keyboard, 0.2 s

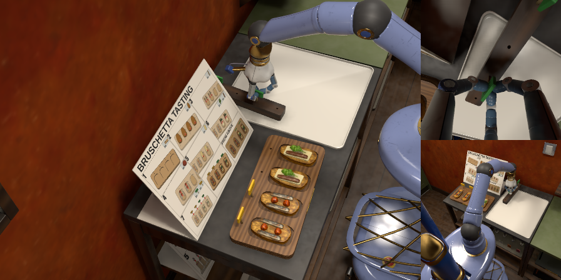R 63 1241 1159, -4 100 2, 48 0 88, 6, tips 0 -13 132, 8 6 132, -8 5 132. Base. Camera 1309, -6 78 62, 100 7 0

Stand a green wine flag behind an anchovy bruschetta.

> d1 r15 x3
